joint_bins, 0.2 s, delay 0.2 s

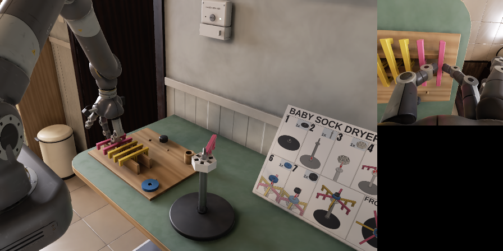R joints -39 53 0 89 -7 42 -64, 528 405 907, 0 6 -100, 1 100 6, 6, tips 0 -16 175, 30 119 162, 0 13 177, -30 118 162. Torso joints 876. Base. Camera -2 -524 1497, 63 62 -46, 70 -71 1

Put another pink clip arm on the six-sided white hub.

128 115 126 135 128 136 127 0 128 128 128 128 124 130 128 128 128 128 124 130 128 128 128 128
